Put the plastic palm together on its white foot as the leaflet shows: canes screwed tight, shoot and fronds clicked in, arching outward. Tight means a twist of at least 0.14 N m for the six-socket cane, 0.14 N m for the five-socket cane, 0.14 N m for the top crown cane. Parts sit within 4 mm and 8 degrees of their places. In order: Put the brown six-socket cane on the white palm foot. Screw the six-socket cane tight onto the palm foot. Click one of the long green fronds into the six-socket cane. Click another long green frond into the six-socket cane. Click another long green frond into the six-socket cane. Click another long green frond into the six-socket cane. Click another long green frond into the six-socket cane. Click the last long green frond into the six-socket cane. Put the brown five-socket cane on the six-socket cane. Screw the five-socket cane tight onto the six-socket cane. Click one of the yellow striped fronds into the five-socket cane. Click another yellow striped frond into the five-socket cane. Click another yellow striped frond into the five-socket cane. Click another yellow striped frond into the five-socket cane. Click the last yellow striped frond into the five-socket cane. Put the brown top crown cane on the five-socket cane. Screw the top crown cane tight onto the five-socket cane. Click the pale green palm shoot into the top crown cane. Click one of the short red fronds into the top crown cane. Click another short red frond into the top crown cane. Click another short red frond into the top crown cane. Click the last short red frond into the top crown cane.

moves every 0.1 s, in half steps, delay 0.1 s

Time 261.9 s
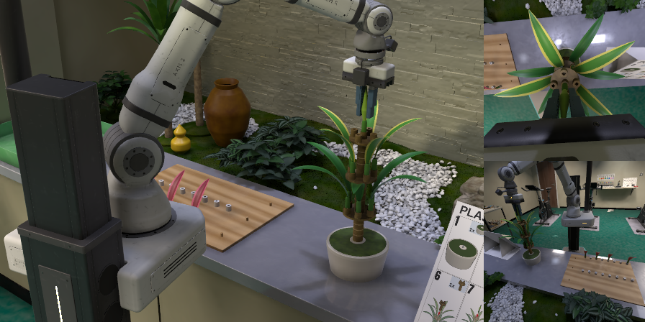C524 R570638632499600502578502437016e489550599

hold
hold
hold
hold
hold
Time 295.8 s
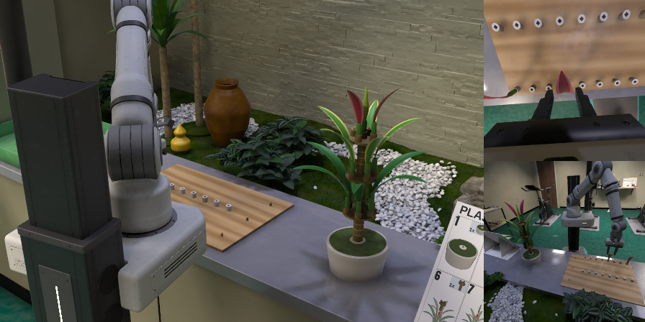C524 R427717715500600500578500437039e432580663

R499526498
R500514500
R500506500
hold
hold
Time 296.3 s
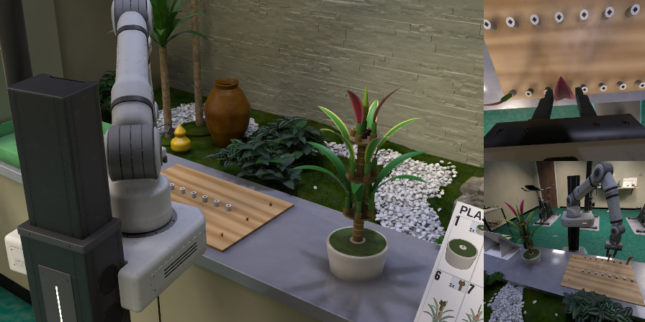C524 R427722715500600500578500437039e431584666

R500500500500500500461
hold
hold
hold
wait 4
R500480500
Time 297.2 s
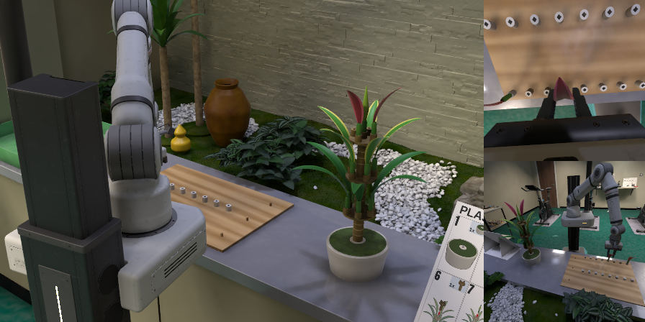C524 R427722715499600500578501437029e431584666

R502456499
R512422499
R526400497
R554390494502500499500
R580392489
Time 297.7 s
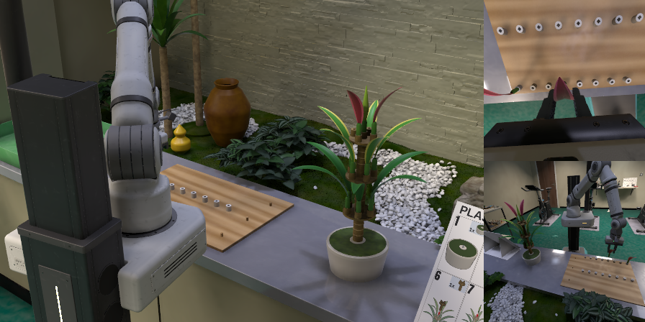C524 R429707715499600501578501437029e434574659

R598400488499500498500
R608408486499500498500
R613416480501500498500
R618422477
R619426475
